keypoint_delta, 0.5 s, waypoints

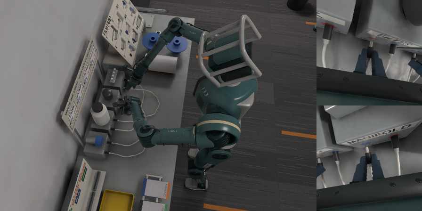R -196 1478 953, -47 88 -9, 15 18 97, 12. L -220 1478 805, -41 86 31, 15 -27 95, 12. Base. Camera 1532, 0 87 49, 100 0 0

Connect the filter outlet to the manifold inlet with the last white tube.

R482500502501502514497498491 L483501505498504488501497511 B500500500
